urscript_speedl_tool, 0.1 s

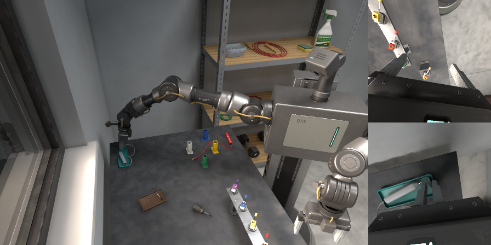R -362 947 1095, -25 97 -6, -22 0 98, 14. L 419 767 456, 0 100 0, 97 0 -24, 110. Base. Camera 975, 0 58 81, 100 1 0

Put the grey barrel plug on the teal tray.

speedl(in_tool([0.000, 0.000, 0.000, 0.00, 0.00, 0.00]), a=5) # right
rq_move(205) # right
speedl(in_tool([0.000, 0.000, 0.000, 0.00, 0.00, 0.00]), a=5) # left
rq_move(0) # left
set_base([0.000, 0.000, 0.00])
